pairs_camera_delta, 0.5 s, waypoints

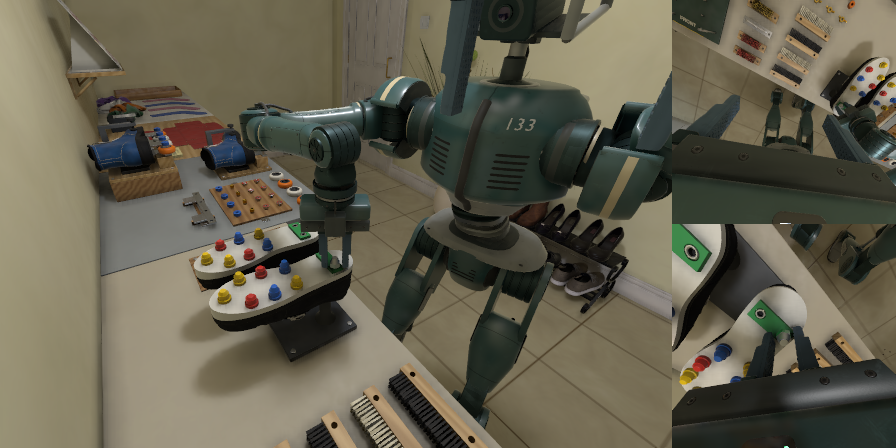R -2 63 583, 0 85 52, 100 -1 1, 26. L 136 -76 217, -1 86 52, -74 -35 58, 110. Base. Camera 527, 1 -86 -52

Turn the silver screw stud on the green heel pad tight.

R: position x=+0 y=+0 z=+0 rotation rx=+0.0 ry=+0.4 rz=+0.3 grip=-26
